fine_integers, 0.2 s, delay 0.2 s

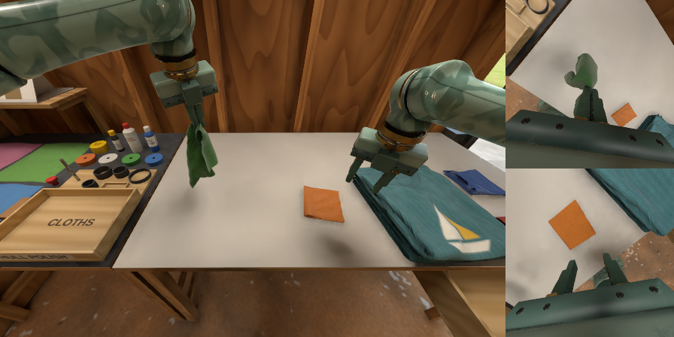R 481 -260 1017, 10 2 -99, -53 -85 -7, 49. L 579 130 1121, 26 0 -96, 48 -87 13, 3. Base. Head 0 40. Camera 181 0 1312, 76 0 -65, 0 -100 0
48127,-26034,101730,-29709,8505,-1473,4882,57883,12996,112073,29483,7789,3972,256,0,0,0,-7,7007

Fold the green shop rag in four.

48340,-23730,102407,-27341,11821,-2197,4582,58543,11987,112237,29431,8131,3953,470,2,-2,-1,-7,7011
